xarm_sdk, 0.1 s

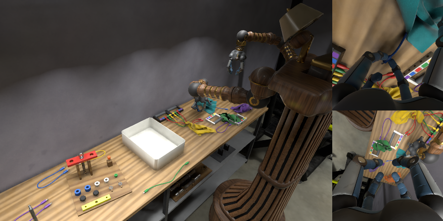R 537 -126 486, 0 0 -100, 98 -20 0, 44, tips 0 -32 178, 31 0 179, 0 31 178, -32 0 179. L 747 -17 45, 1 0 -100, 3 -100 0, 163, tips 0 148 155, 12 0 177, 0 -34 132, -16 0 178. Base. Camera -479 1331 1170, 66 -52 -54, -59 -81 5
right.set_servo_cartesian([536.5, -126.1, 486.2, 179.8, 0.1, 78.2])
right.set_gripper_position(189)
right.move_thumb(0.0, -31.7, 178.5)
right.move_index(31.5, -0.1, 178.6)
right.move_middle(0.2, 31.4, 178.5)
right.move_ring(-31.7, -0.1, 178.7)
left.set_servo_cartesian([747.2, -16.7, 45.2, 179.9, -0.3, 1.5])
left.set_gripper_position(708)
left.move_thumb(0.0, 148.1, 154.8)
left.move_index(11.5, -0.2, 177.0)
left.move_middle(0.1, -34.2, 132.3)
left.move_ring(-16.0, 0.1, 178.5)
base.move(0.0, 0.0, 0.0)

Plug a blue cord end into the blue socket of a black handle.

right.set_servo_cartesian([536.4, -126.5, 486.2, 179.8, 0.2, 78.2])
right.set_gripper_position(190)
right.move_thumb(0.0, -31.8, 178.5)
right.move_index(31.3, -0.1, 178.8)
right.move_middle(0.2, 31.5, 178.5)
right.move_ring(-31.8, 0.0, 178.7)
left.set_servo_cartesian([742.7, 12.9, 62.3, 179.3, -1.7, -6.0])
left.move_thumb(0.0, 148.4, 154.5)
left.move_index(0.5, -0.2, 170.8)
left.move_middle(0.1, -34.3, 132.3)
left.move_ring(-5.0, 0.0, 172.5)
base.move(0.1, 0.0, 0.0)
